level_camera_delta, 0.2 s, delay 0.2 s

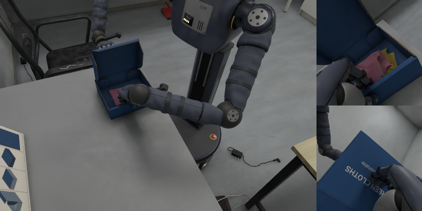R -157 731 849, 38 49 -78, 21 -87 -44, 84, tips 15 -3 125, 21 96 125, 4 97 125, -13 96 121, -27 94 107. L -63 780 651, -3 100 8, 42 8 -90, 5, tips 15 -36 124, 21 -56 125, 5 -56 125, -12 -55 122, -28 -55 109. Base. Camera 1633, 4 77 64, 100 -6 0

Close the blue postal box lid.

R507508484493500497500t500499500i500500501m500500500r500500500l499503498 L500502500500500500495t499483494i499510496m499503498r500502499l501502500 B500500500
